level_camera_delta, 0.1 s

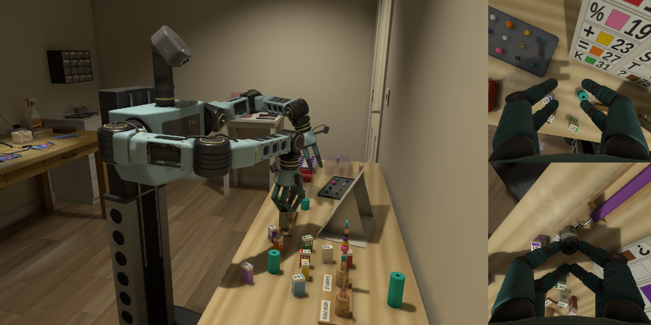R 140 476 1094, 0 100 0, 82 0 57, 20, tips 19 -19 130, 19 18 132, -19 7 127, -19 -6 127. L 269 404 1342, 35 94 -3, -9 0 -100, 33, tips 19 25 131, 19 -25 131, -19 -25 131, -19 25 131. Base. Camera 575, 0 28 96, 100 1 0

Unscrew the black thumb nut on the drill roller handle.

R496501498500525500508t500495500i500505499m500507500r500492500 L500500500500500500499t500500500i500500500m500500500r500500501 B500500500
